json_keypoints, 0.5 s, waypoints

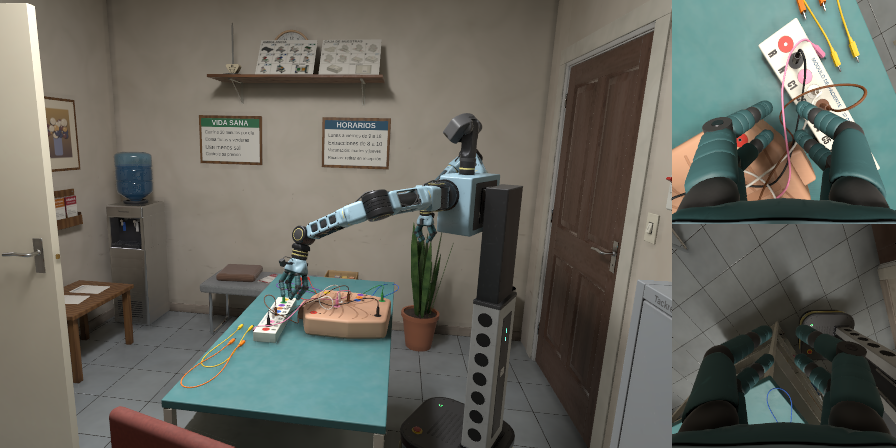R 372 -320 191, -2 -10 -99, -100 0 2, 24, tips 18 -20 131, 19 20 131, -19 20 131, -19 -20 131. L 425 635 136, 1 29 -96, 100 -4 0, 23, tips 18 20 131, 19 -20 131, -19 -20 131, -19 20 131. Base. Camera -616 1716 693, 60 -77 -19, -79 -62 2
{"right": {"points": [374.4, -308.4, 310.8, 394.1, -320.5, 191.0, 350.5, -320.3, 191.8], "thumb": [18.3, -19.6, 131.0], "index": [18.6, 20.1, 131.2], "middle": [-18.6, 20.1, 131.3], "ring": [-18.6, -19.6, 131.1]}, "left": {"points": [423.6, 600.4, 250.9, 446.9, 634.4, 136.1, 403.6, 636.2, 136.0], "thumb": [18.5, 19.9, 131.2], "index": [18.6, -19.7, 131.4], "middle": [-18.6, -19.8, 130.9], "ring": [-18.6, 19.6, 131.4]}, "base": [0.0, 0.0, 0.000]}

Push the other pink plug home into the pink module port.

{"right": {"points": [374.7, -308.3, 310.8, 394.1, -320.4, 191.0, 350.9, -320.2, 191.8], "index": [18.6, 19.9, 130.8], "middle": [-18.6, 20.3, 131.1], "ring": [-18.6, -19.5, 131.2]}, "left": {"points": [424.3, 605.5, 214.3, 433.4, 640.9, 99.6, 413.4, 640.5, 99.6], "thumb": [18.5, 10.1, 129.1], "index": [18.6, -6.7, 127.7], "middle": [-18.6, -7.7, 127.7], "ring": [-18.6, 6.6, 127.6]}, "base": [-0.1, 0.0, 0.000]}
